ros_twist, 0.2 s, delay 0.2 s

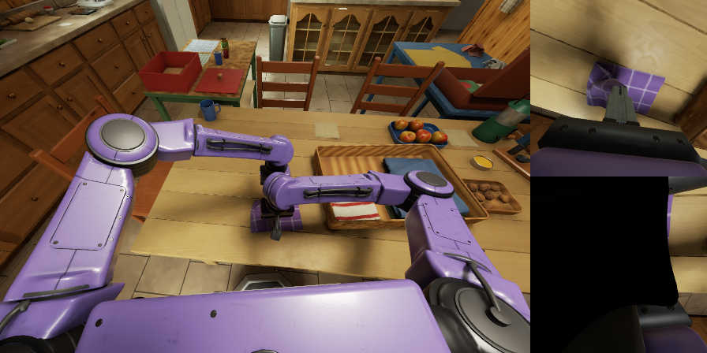R 345 -47 103, 5 6 -100, 3 -100 -6, 5. L 449 -51 111, -5 6 -100, 3 -100 -6, 2. Base. Camera 122 -5 685, 57 -4 -82, -6 -100 0

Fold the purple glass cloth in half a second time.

right_twist: {linear: {x: 0.001, y: -0.020, z: -0.016}, angular: {x: 0.00, y: 0.00, z: 0.00}}
right_gripper: {position: 0.003}
left_twist: {linear: {x: 0.000, y: -0.021, z: -0.021}, angular: {x: 0.02, y: 0.00, z: 0.00}}
left_gripper: {position: 0.001}
cmd_vel: {linear: {x: 0.000, y: 0.000}, angular: {z: 0.00}}
